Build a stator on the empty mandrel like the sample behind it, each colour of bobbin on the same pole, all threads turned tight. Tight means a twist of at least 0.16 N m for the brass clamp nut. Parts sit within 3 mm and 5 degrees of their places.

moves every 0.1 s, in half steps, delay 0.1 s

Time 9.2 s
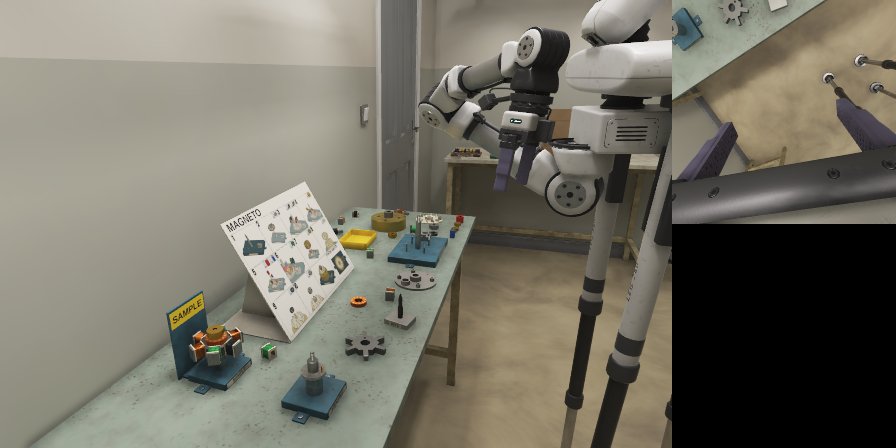C519 R580552447486599498561511578110e566520532

hold
B501497497
B505490490
B510481481
B514473472
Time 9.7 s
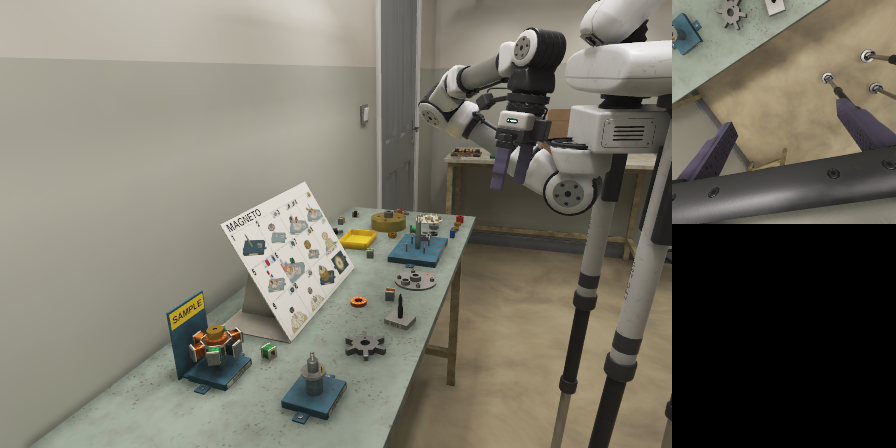C519 R579552451486599498563510577110e566520535

B517467466
B519463463
B518463463
B516467466
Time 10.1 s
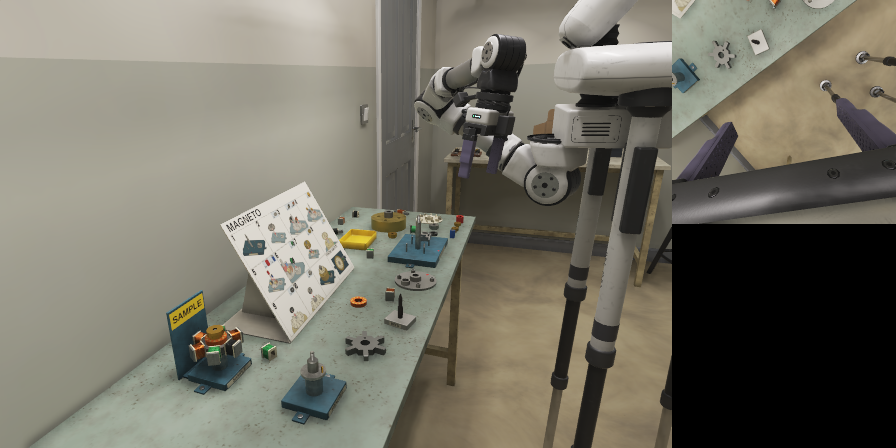C519 R573552478486599499570510570110e568520561

B514473472
B510481480
B505491490
hold
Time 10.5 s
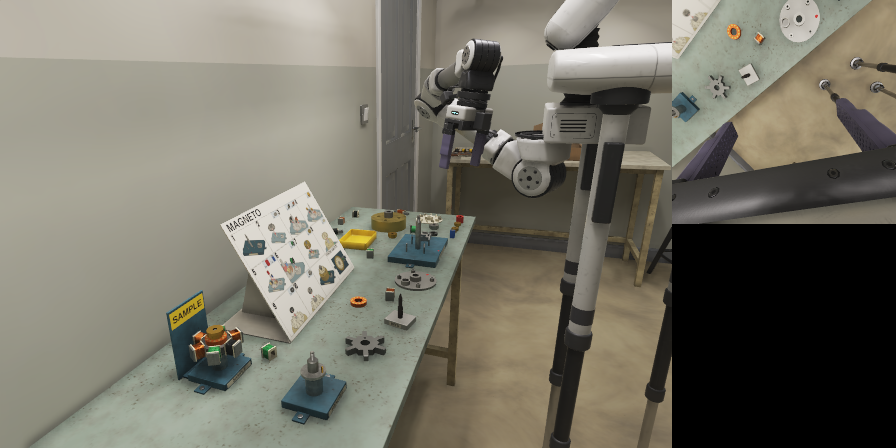C519 R570552499486599500575511565110e572520584

hold
hold
hold
hold
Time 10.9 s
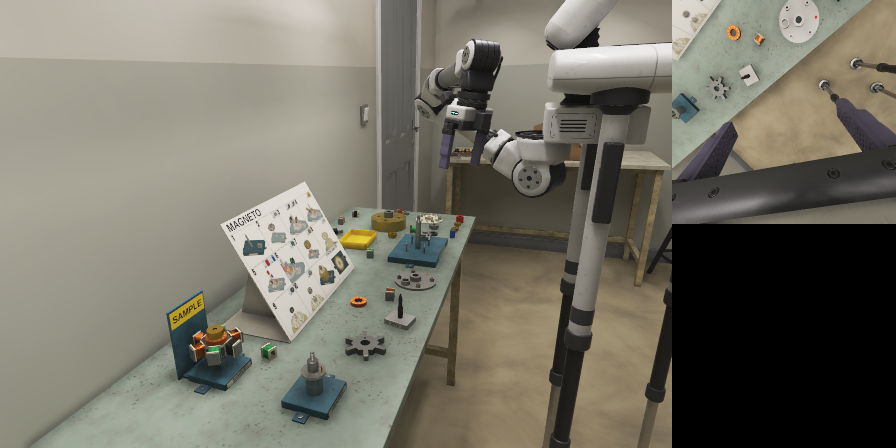C519 R570552498486599500575511565110e572520585

hold
R500492500
R495486498
R470484483497494503500
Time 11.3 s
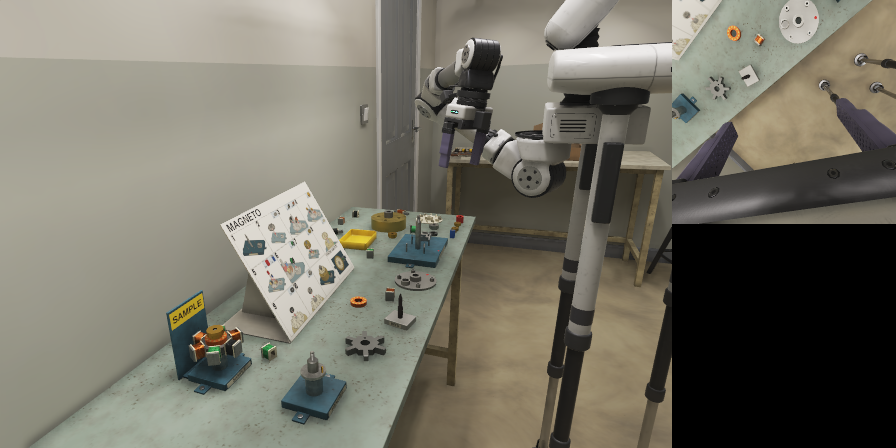C519 R570551499486599500575511565110e573520585

R441490468493484508500
R420506455488462512500
R413524450485442520500e445574490
R416536451487426528500
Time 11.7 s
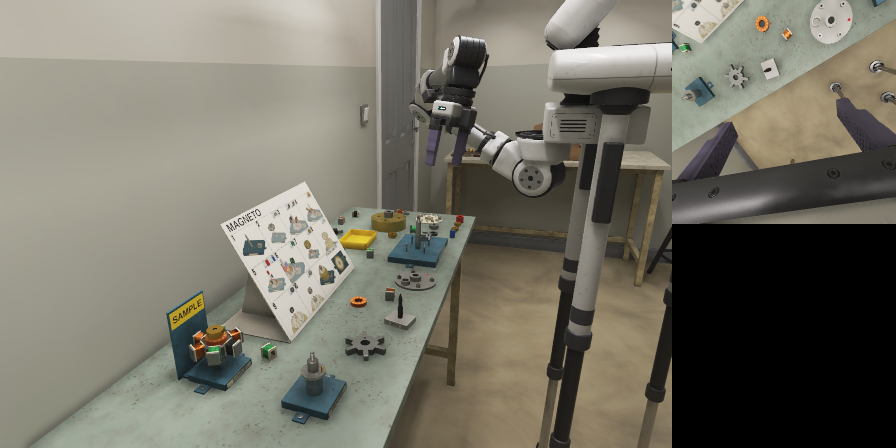C519 R557550491480598491561519577110e568523582

R421540453492418535500
R424544455500416542500
R425548457507418545500
R429554460513420542500
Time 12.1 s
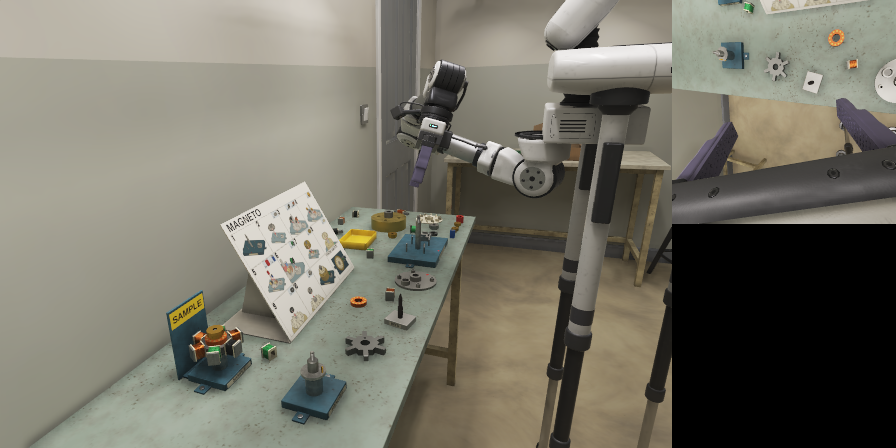C519 R541559481467590472503531595110e559541581

R432560463519422536500
R438564465521422532500
R440566466523420531500
R444570469522420529500e487560491
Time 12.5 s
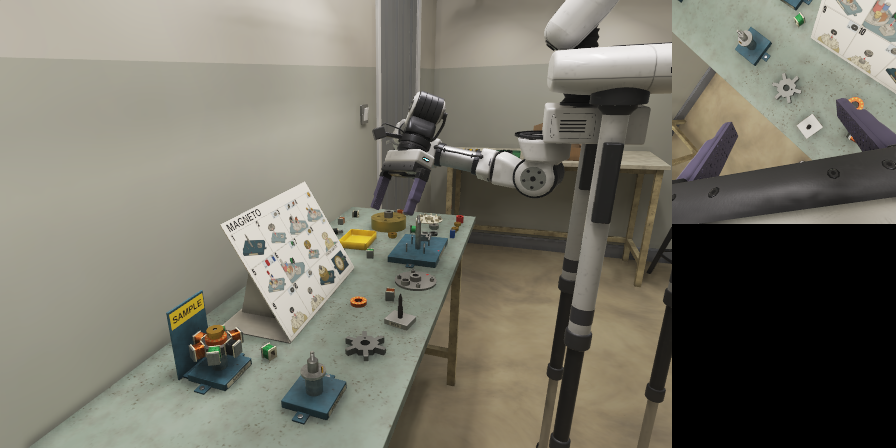C519 R527571474463585463445511583110e555553580

R448574469521420526500
R455578470515420517500
R461576472510420507500
R469572477502420499500
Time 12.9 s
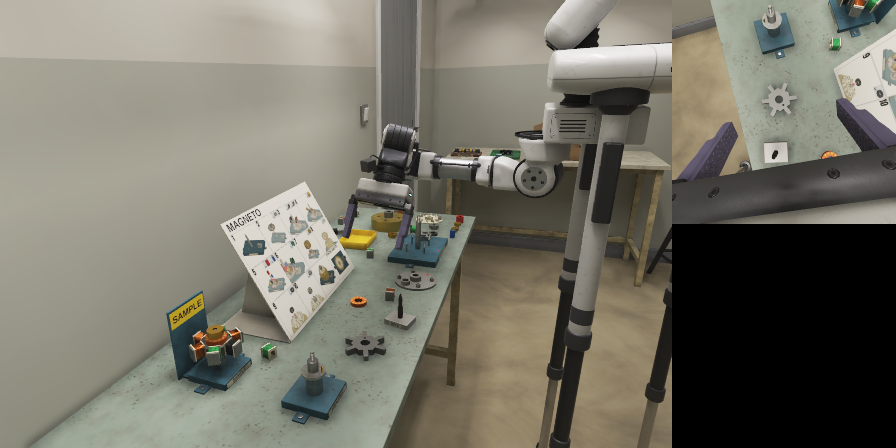C519 R516587467473586456408492539110e552565578

R478568477493420494500
R485564481482424490500
R487564482474428488500e498588461
R491568484467436486500e502592457
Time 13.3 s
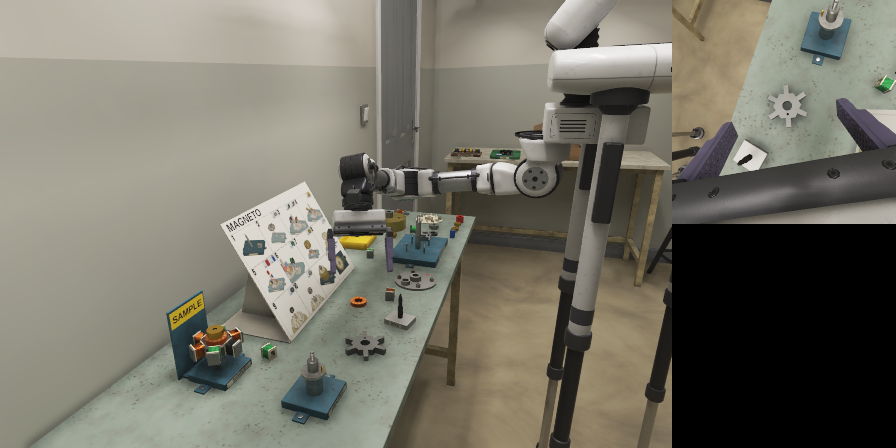C519 R512602463507582443401497484110e550579573

R493574485465446485500e505584454
R495576489472462487500e508568461
R497574493482478490500
R499552498491490495500
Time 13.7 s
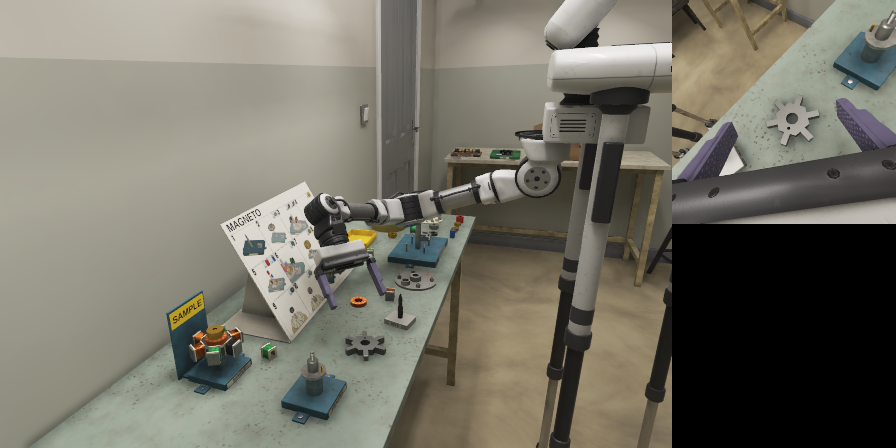C519 R510617460536566434412500452110e551597563

R500528500
R500510500
hold
hold
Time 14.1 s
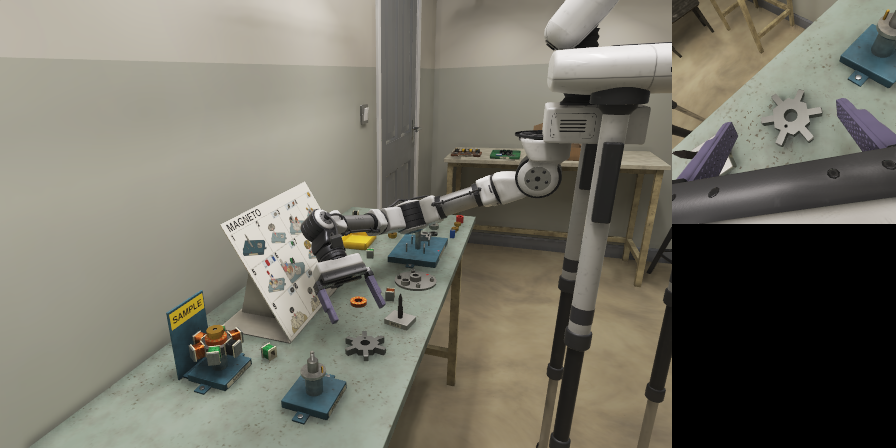C519 R510623460539564434414500449110e552601561

hold
R507512486500502500500
R512524473
R514532467500502500500
R511532475
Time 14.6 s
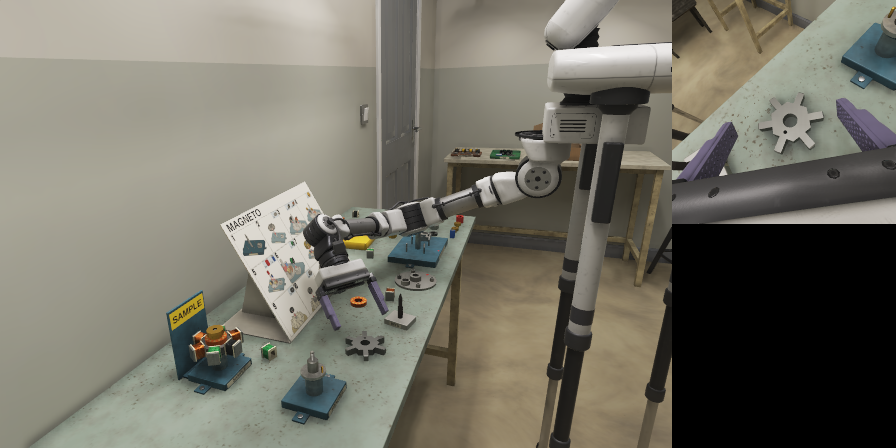C519 R512626456538564433413500450110e553602560

R508532483500502500500
R504530489500504500500
R501528493
R501524497
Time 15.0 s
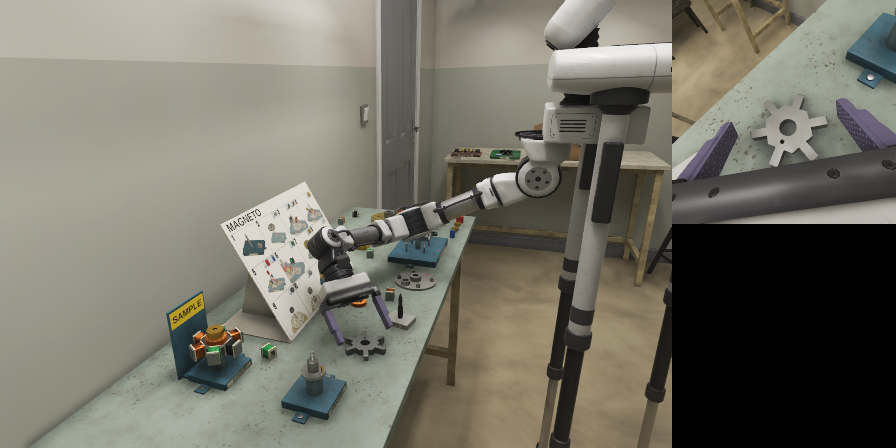C519 R514633453537564433412500452110e554606559

R499522498
R500518500
R500512500
R500506500
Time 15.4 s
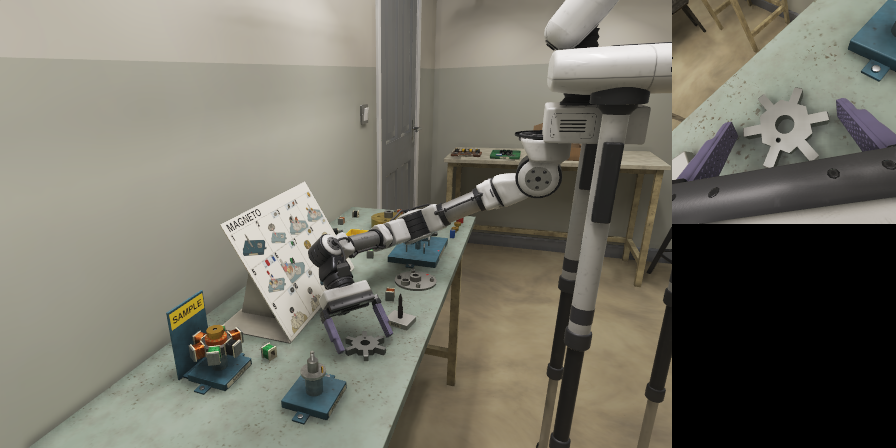C519 R514637452537564433412500452110e554608558

hold
hold
R500500500500500500460
R500500500500500500460
R500500500500500500460
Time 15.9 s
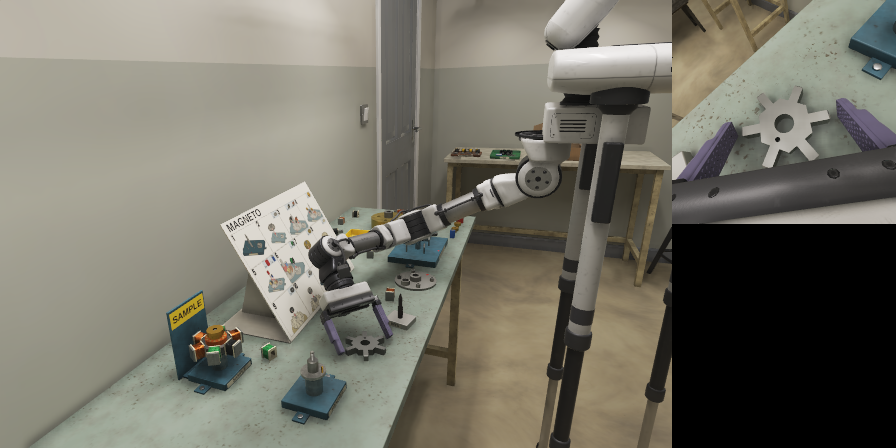C519 R513638452537564433412500452110e555608558

R500500500500500500460
R500500500500500500460
R500500500500500500490
R500500500500500500490
R500500500500500500490
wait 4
R500492500
R500482500502502499500
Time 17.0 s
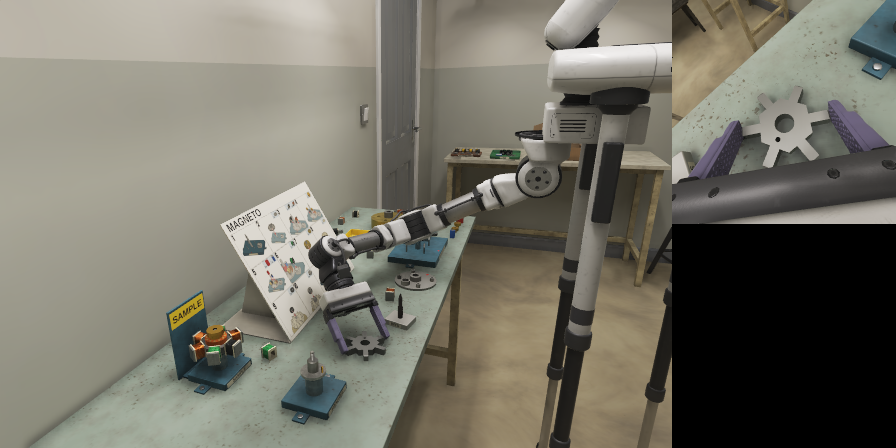C519 R513638452537564433412500452094e555608558

R498456496506508499500
R497434493513518499500
R491430486528538498500
R491442480539560498500
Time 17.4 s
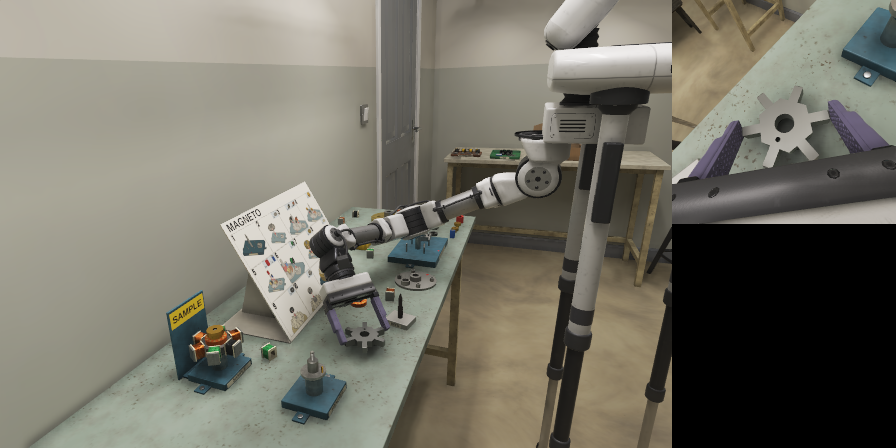C519 R513630452533568434409503458094e553603559

R489452472540572501500e471420500
R487456466535576504500e472424482
R486460460525580506500
R486462456518582510500
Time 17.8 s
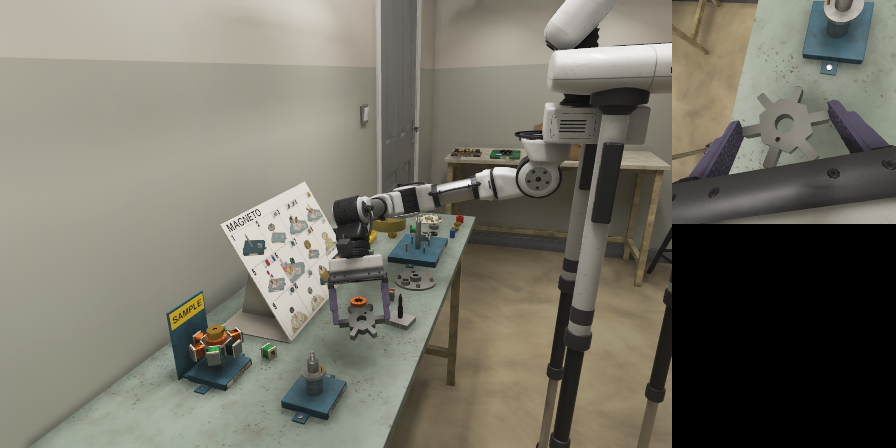C519 R511619446503585447400507506094e547587559

R486466456511584515500
R487468453506584517500
R488472450497582521500e485464414
R487474449490580527500e491482403
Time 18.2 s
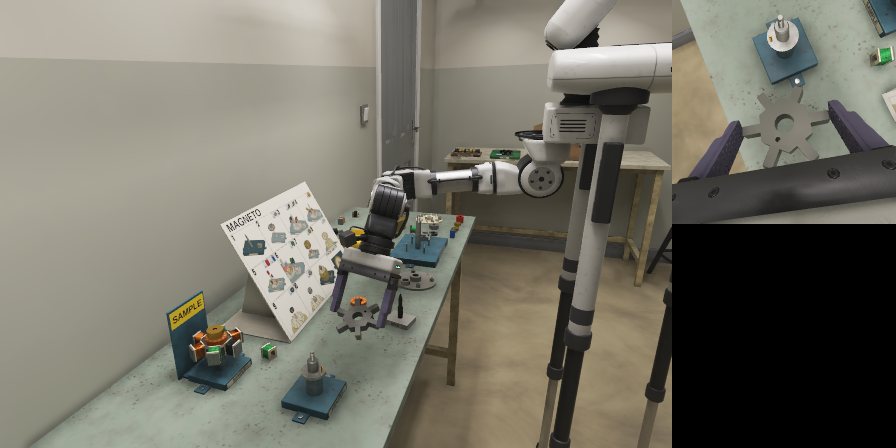C519 R508612436467587464421495562094e542573547

R487478449481578531500e496488396
R488484446477574532500e503500397
R488498446478560530500e510510397
R487512449480542524500
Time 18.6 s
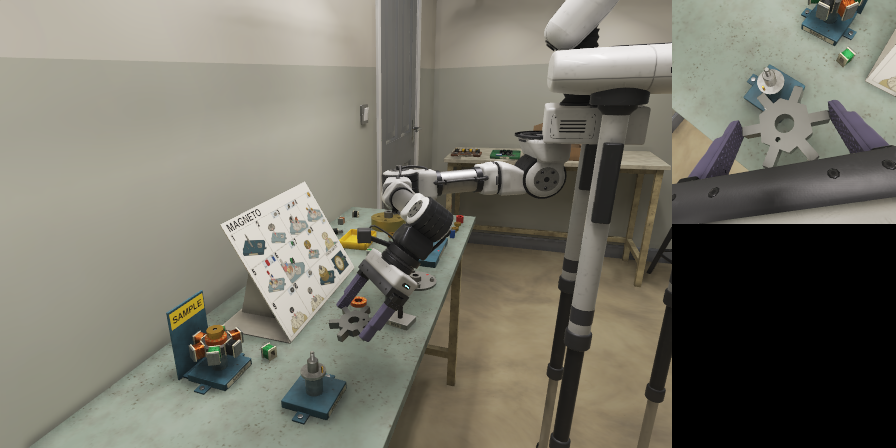C519 R505608425434574483468493594094e541570526

R488520468489522514500
R489518490
R494510501
hold
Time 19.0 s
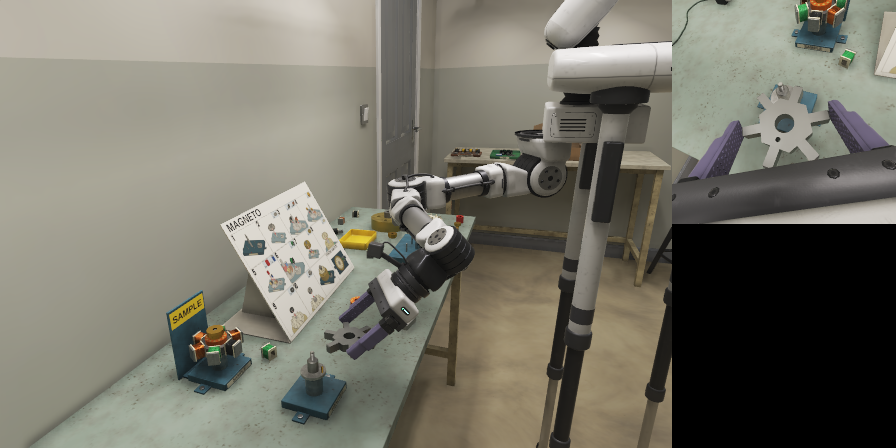C519 R503611418424564491488499599094e543573514

hold
hold
R465496496
R434496491498502501500
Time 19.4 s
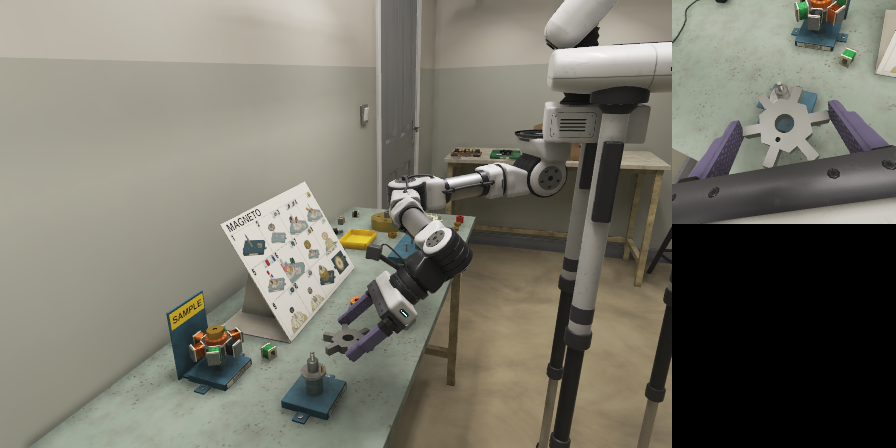C519 R502611418424565491487499599094e543573515

R430498492
R448500493
R465502496
R479506497
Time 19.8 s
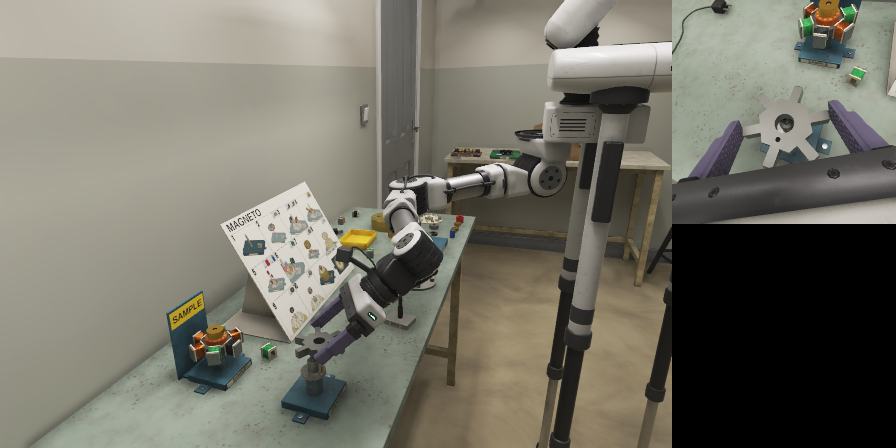C519 R489611416424564491488500599094e543573513

R488512497
R493514499
R497516499498500501500
R500518500
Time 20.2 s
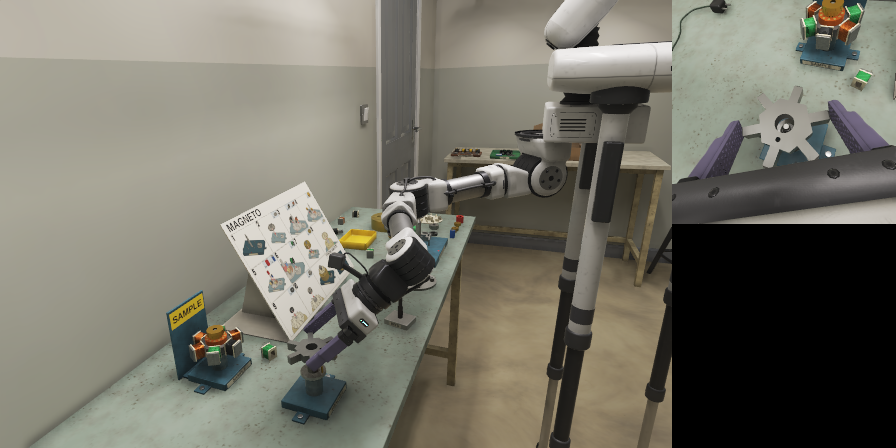C519 R487614416424564491488500599094e543574511

R501512502
hold
hold
hold
hold
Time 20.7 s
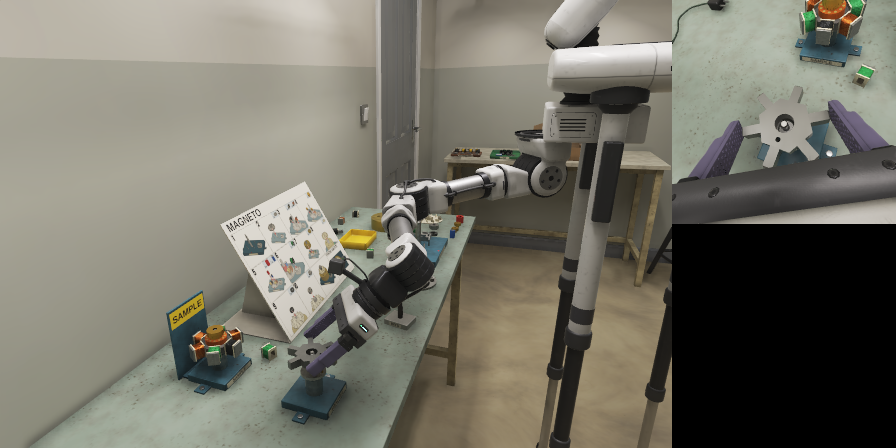C519 R486616416424564491488500599094e543576512

hold
hold
R501496497
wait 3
R499500503
R499502503
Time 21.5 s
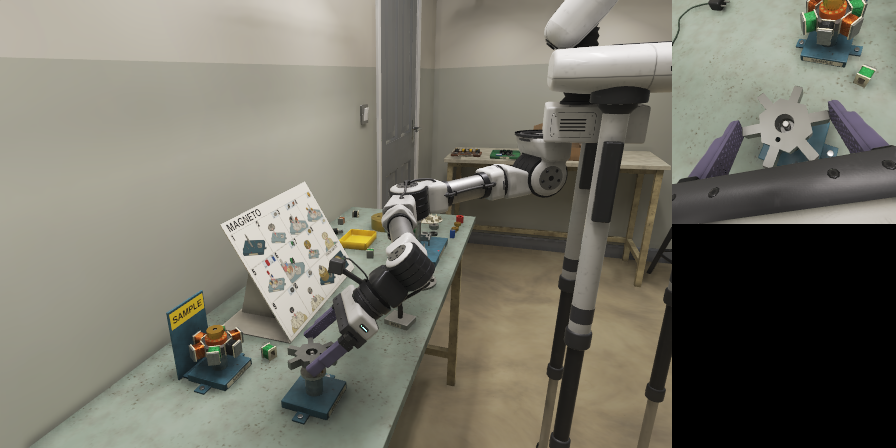C519 R486616415424564491488500599094e544576511

R501506502
R503508501
R500508500
R500508500
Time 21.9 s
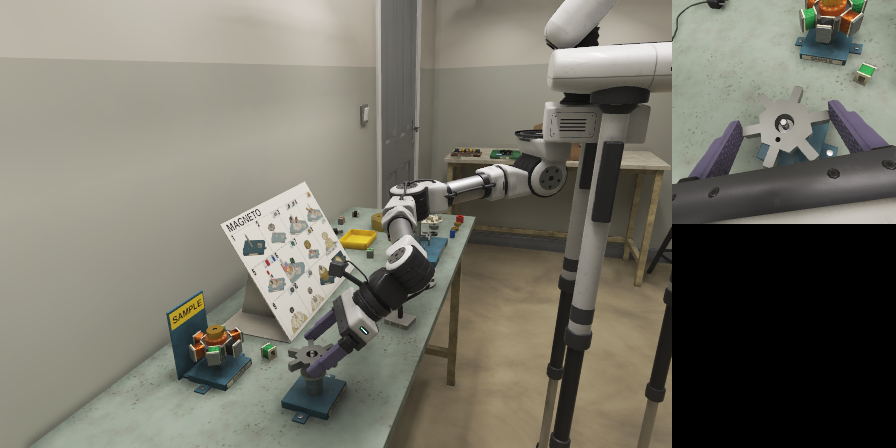C519 R487618416424564491488500599094e544576512

R500508500
R500510500
R500510500
R500508500
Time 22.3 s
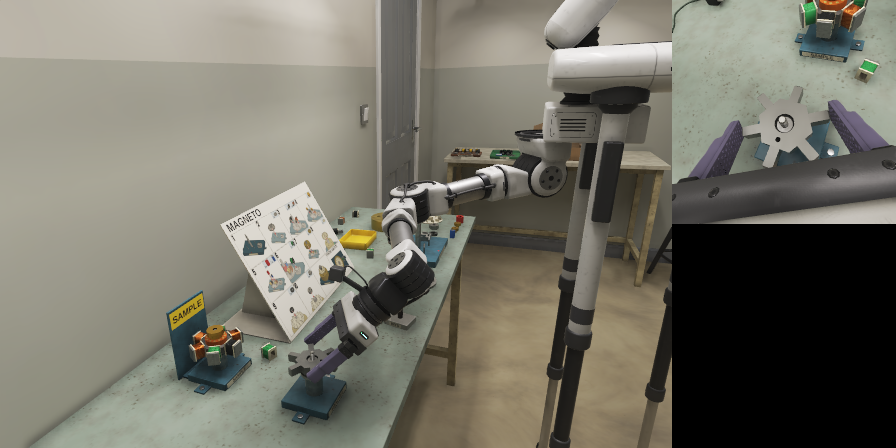C519 R486620416424564491488500599094e544577512

R500508500
R500508500
R500508500
R500508500
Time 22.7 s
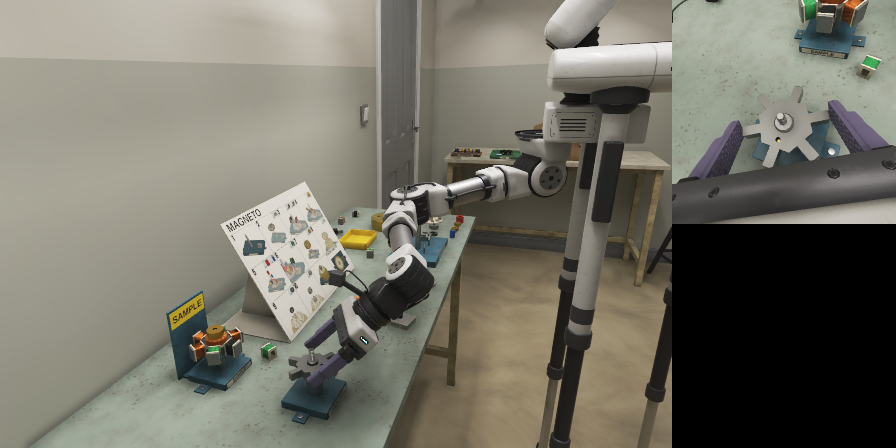C519 R486622416424564491488500599094e544578511

R500506500
R500508500
hold
R500500500500500500500
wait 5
R500488500
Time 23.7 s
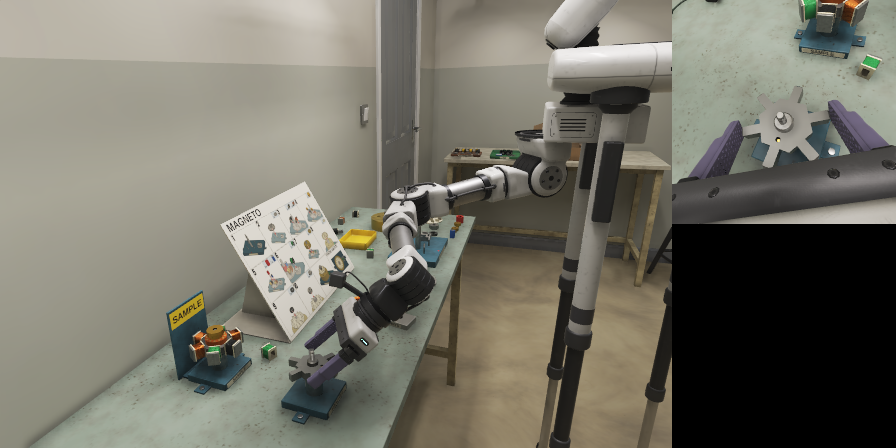C519 R486622416424564491488500599094e544579511

R500476500
R500468500
R500470500
R500480500
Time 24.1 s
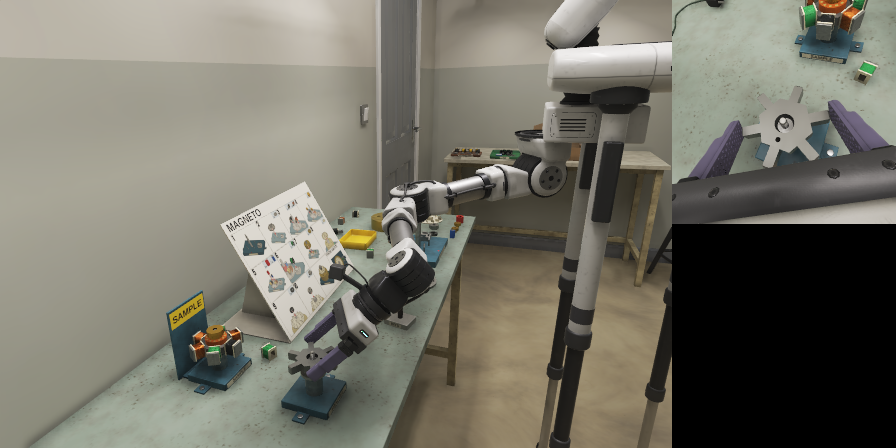C519 R487618416424564491488500599094e544577512

hold
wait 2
R500498500500498500500
R500500500501498502500
R500502500501498502500
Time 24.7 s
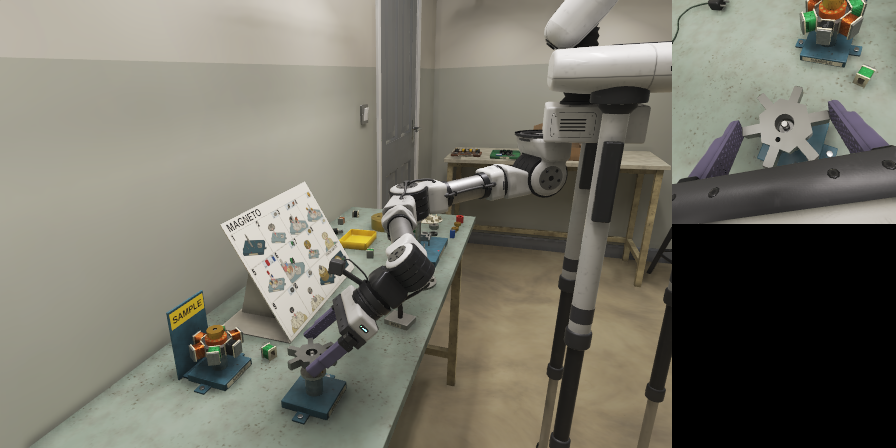C519 R486617416424564491488500599094e543576512

R502506499
R502508499
R502510499
R500510500
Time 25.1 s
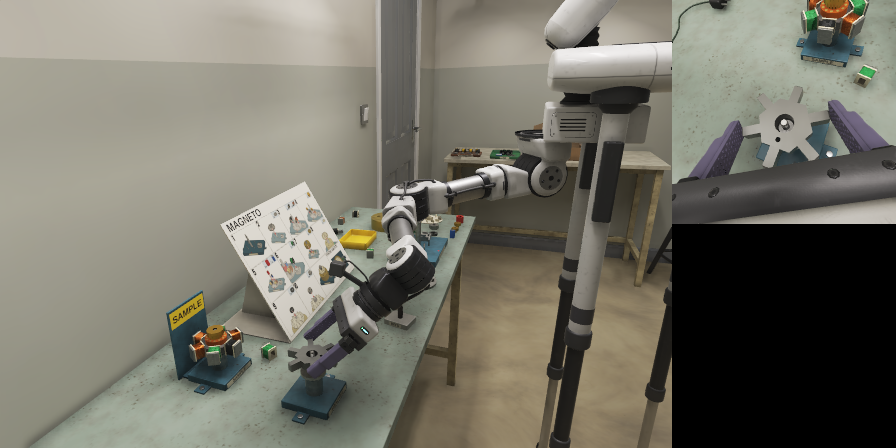C519 R487618416424564490487500599094e544576512

R500508500
R500510500
R500510500
R500508500
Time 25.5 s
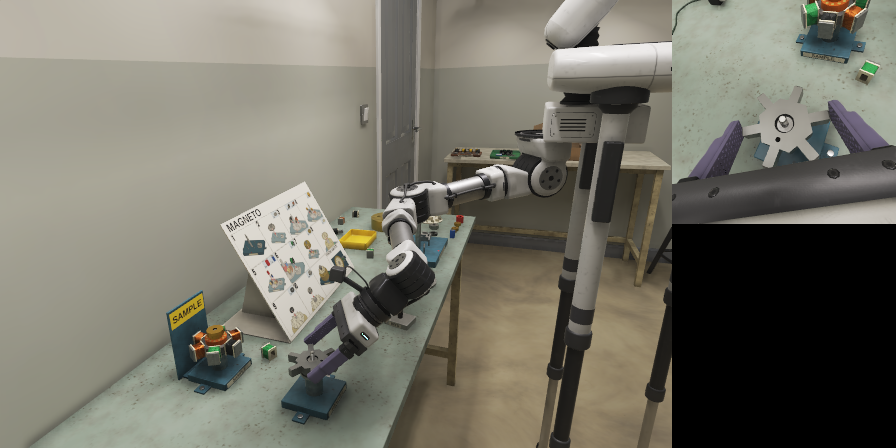C519 R487620416424564490487500599094e544578512

R500506500
R500508500
R500510500
R500506500
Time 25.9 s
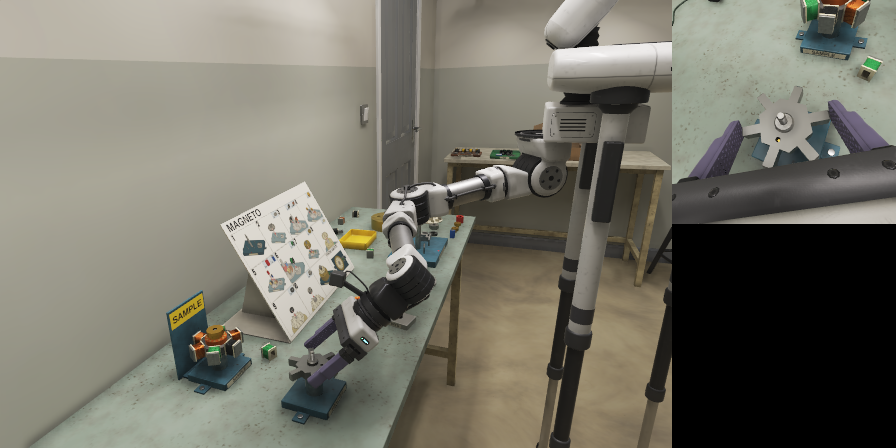C519 R487622416424564490487500599094e544579512

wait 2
R500500500
R500492500
R500484500
R500476500
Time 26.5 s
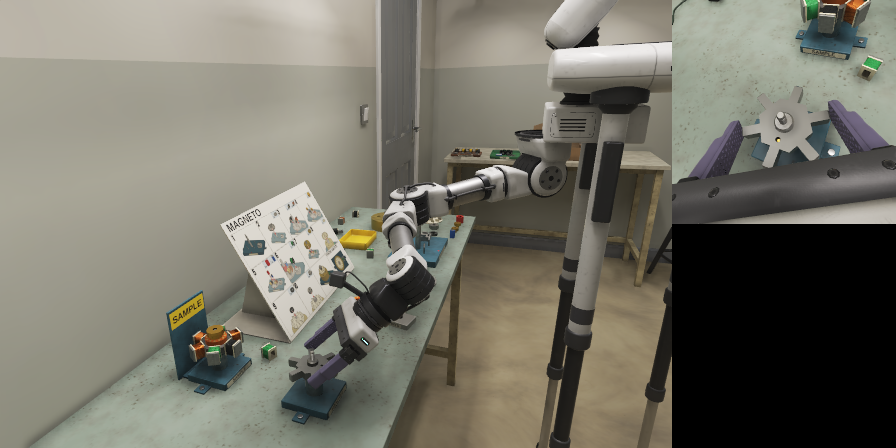C519 R487622416424564490487500599094e544579512

R500474500
R500480500
R500488500
hold
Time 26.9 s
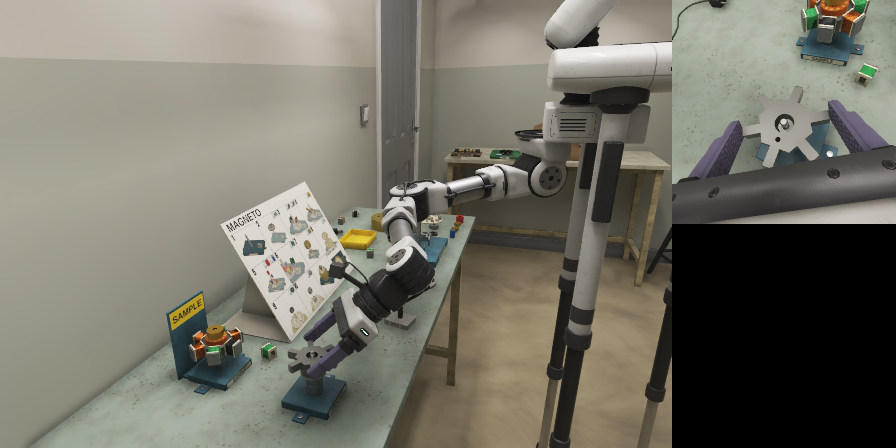C519 R486618416424564490487500599094e544577512

hold
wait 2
R500498500499500503500
R500500500497500503500
R500504500
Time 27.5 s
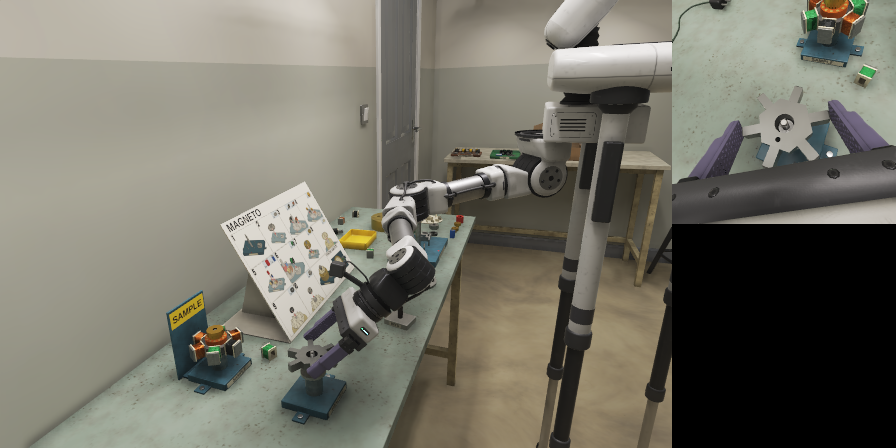C519 R486617416423563490487500599094e543576512

R500510500
R500512500
R500510500
R500508500
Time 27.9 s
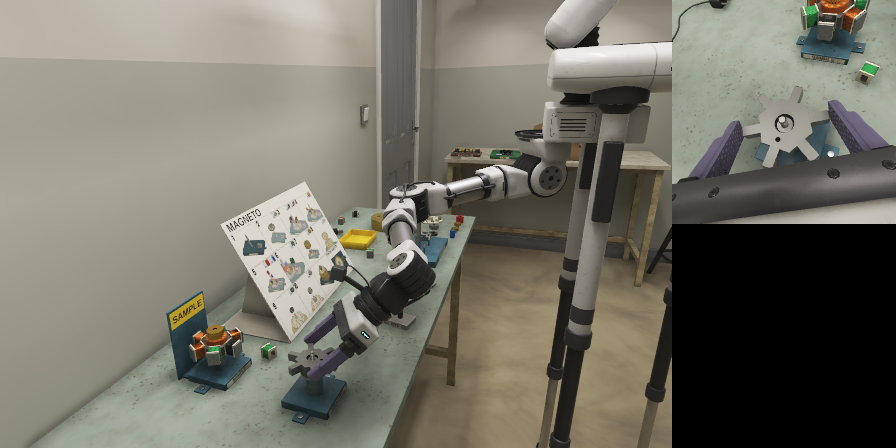C519 R486620416423563489487501599094e544578512

R499508498
R499510498
R500510500
R500510500
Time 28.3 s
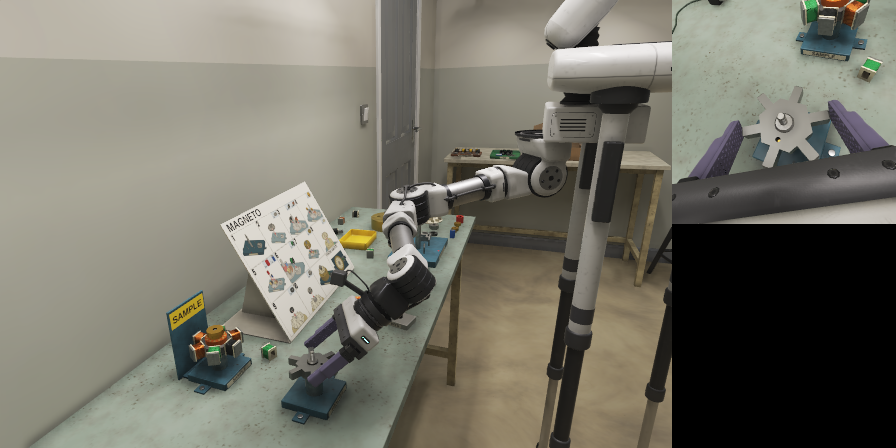C519 R487622416423563490487500599094e544579512

R500506500
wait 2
R500498500
R500490500
R500482500
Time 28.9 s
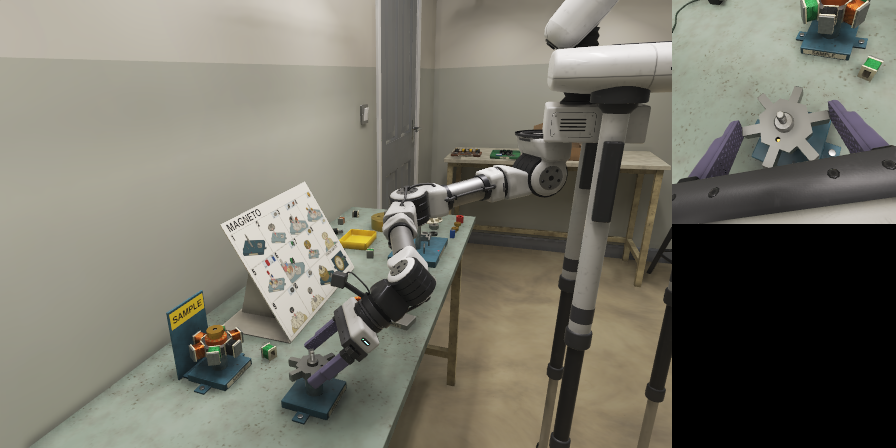C519 R487622416423563490487500599094e544579512

R500476500
R500476500
R500480500
R500486500
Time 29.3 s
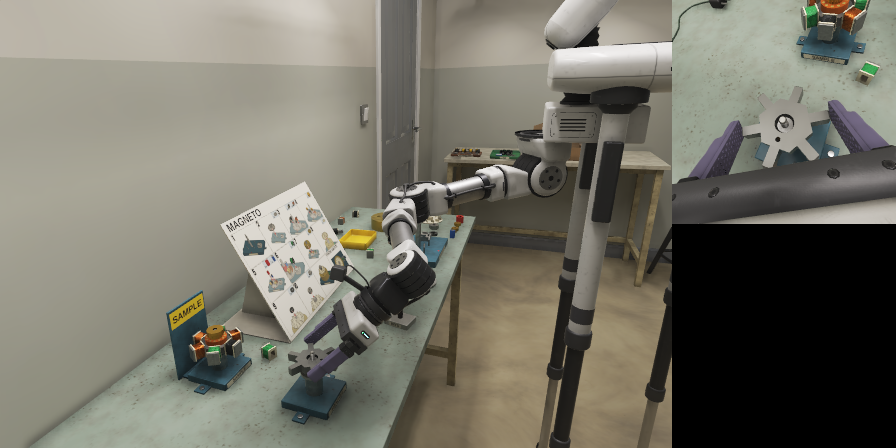C519 R486619416423563490487501599094e544577512

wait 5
R500500500
hold
hold
hold
R502500499502500499500
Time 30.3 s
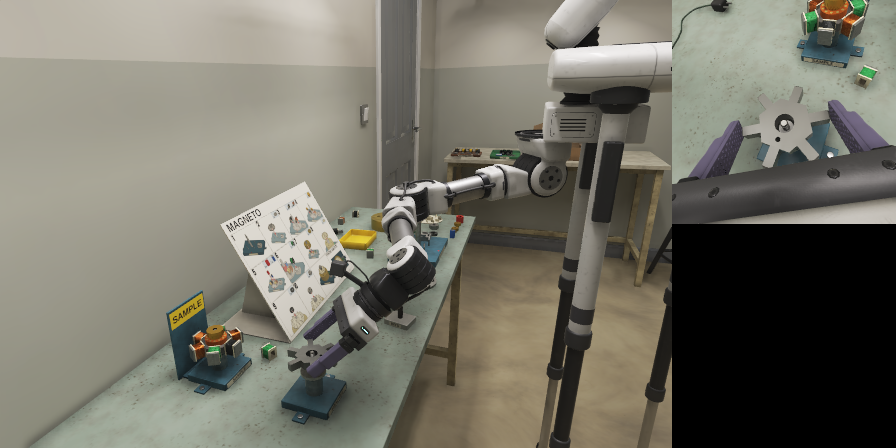C519 R486617416423563489487501599094e543577512

R502502499
R502506499
R501508502
R501508502
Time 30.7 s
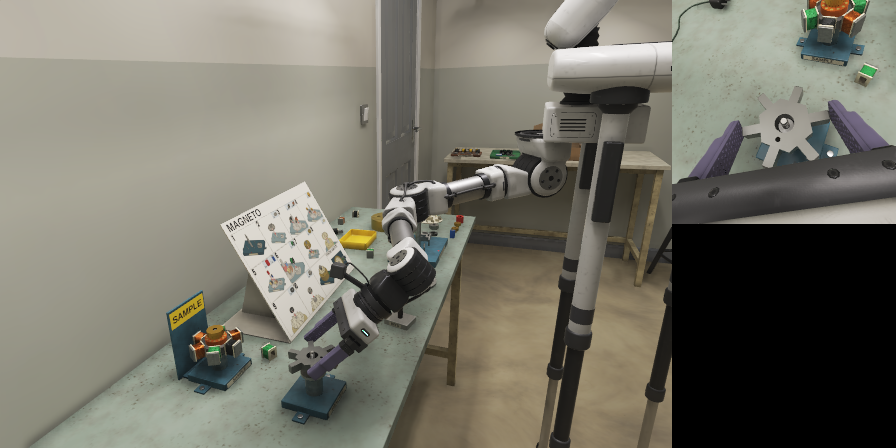C519 R487618415423563490487500599094e544577512

R500508500
R502508499
R502508499
R500508500
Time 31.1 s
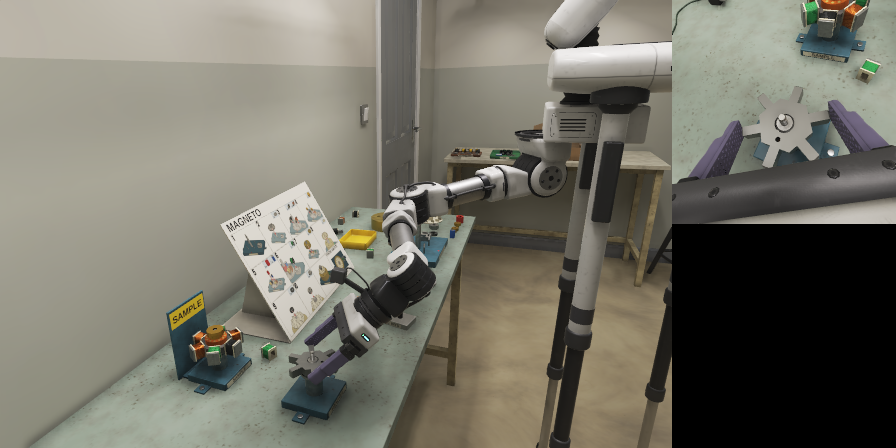C519 R487621416423563490487500599094e544578512

R500508500
R500508500
R500506500
hold
